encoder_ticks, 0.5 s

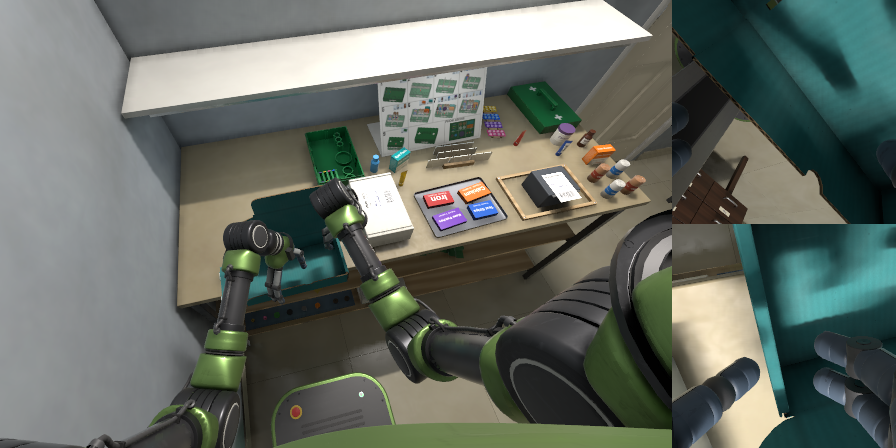R joints -16 9 95 -29 -109 -78, 518 -124 908, 7 20 -98, 5 98 21, 31, tips 0 -23 145, 12 26 149, -12 25 148. L joints -18 4 96 24 -79 164, 442 32 883, -35 -9 -93, 73 -65 -22, 109, tips 0 64 146, 12 -62 147, -12 -62 147. Torso joints 715. Base. Head -13 58. Camera 103 -16 1706, 51 -12 -85, -23 -97 0
1865,2152,3134,1716,812,1161,31,0,-23,145,12,26,149,-12,25,148,1847,2090,3145,2323,1144,3909,109,0,64,146,12,-62,147,-12,-62,147,715,0,0,2048,1898,2711

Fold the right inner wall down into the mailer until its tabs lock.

1821,2080,3162,1887,939,1465,29,0,-23,145,12,23,147,-12,23,147,2042,2034,3270,2445,1125,3728,99,0,58,145,12,-57,146,-12,-58,146,715,0,0,2048,1898,2712
